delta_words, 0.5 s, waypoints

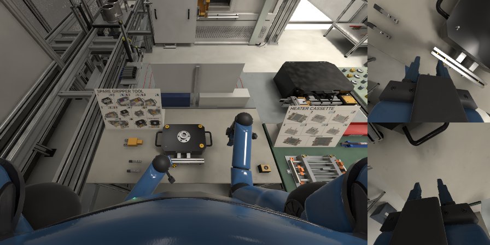R 278 767 353, 0 100 0, 25 0 97, 44. L -120 796 221, -12 96 26, 92 1 40, 44. Base. Head 0 58. Camera 906, 0 85 53, 100 0 0

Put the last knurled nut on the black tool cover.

R right 0 L right 58 down 50 near 5 tipaway 3 cw 23 B500500500 E500500
